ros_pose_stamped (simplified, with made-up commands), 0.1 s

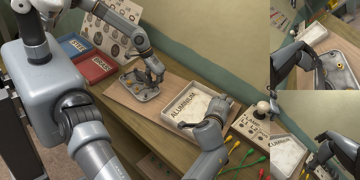R 540 -287 196, 49 19 -85, 73 45 52, 96, tips 17 -13 122, 29 106 123, 6 107 125, -18 107 121. L 521 62 71, -1 1 -100, -36 93 2, 4, tips 16 -34 123, 25 -60 125, 6 -49 122, -14 -42 57. Camera -61 -655 969, 39 58 -72, 84 -54 2
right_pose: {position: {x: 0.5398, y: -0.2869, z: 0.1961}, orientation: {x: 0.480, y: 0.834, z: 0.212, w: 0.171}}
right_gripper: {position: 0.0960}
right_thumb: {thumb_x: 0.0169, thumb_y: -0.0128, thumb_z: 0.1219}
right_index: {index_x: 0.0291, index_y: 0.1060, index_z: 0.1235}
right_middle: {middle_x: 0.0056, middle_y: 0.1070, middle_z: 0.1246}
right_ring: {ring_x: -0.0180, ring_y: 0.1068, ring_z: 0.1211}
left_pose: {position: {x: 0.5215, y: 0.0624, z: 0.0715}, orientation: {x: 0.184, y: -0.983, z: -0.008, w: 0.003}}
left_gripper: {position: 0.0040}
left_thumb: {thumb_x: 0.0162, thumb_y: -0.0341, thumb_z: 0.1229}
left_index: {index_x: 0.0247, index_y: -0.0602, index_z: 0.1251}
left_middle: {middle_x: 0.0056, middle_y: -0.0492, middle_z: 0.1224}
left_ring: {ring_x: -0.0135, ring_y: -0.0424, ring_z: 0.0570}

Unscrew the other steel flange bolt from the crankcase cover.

right_pose: {position: {x: 0.5402, y: -0.2883, z: 0.1956}, orientation: {x: 0.481, y: 0.834, z: 0.212, w: 0.171}}
right_thumb: {thumb_x: 0.0168, thumb_y: -0.0127, thumb_z: 0.1219}
right_index: {index_x: 0.0291, index_y: 0.1059, index_z: 0.1235}
left_pose: {position: {x: 0.5188, y: 0.0622, z: 0.0708}, orientation: {x: 0.295, y: -0.955, z: -0.007, w: 0.001}}
left_gripper: {position: 0.0000}
left_thumb: {thumb_x: 0.0208, thumb_y: -0.0483, thumb_z: 0.1182}
left_index: {index_x: 0.0237, index_y: -0.0474, index_z: 0.1205}
left_middle: {middle_x: 0.0056, middle_y: -0.0490, middle_z: 0.1222}
left_ring: {ring_x: -0.0133, ring_y: -0.0417, ring_z: 0.0577}
